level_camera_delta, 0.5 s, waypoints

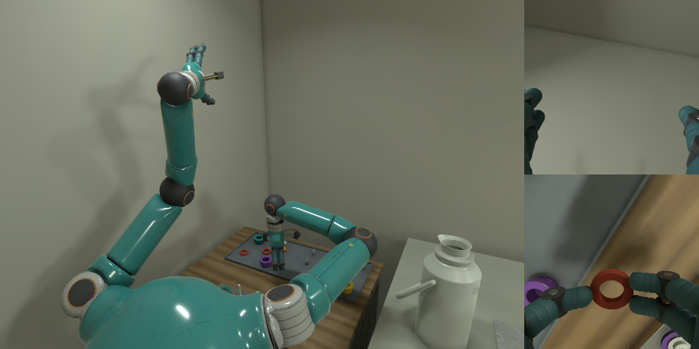R 22 681 978, 0 100 1, 7 1 -100, 30, tips 0 -25 130, 12 22 131, -12 23 131. L -162 26 952, 12 -8 99, 13 99 6, 126, tips 0 75 145, 12 -74 147, -12 -74 147. Base. Camera 756, -2 33 94, 100 5 0

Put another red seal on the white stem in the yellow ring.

R433480352499500501485t500506498i500497499m500495498 B500500500
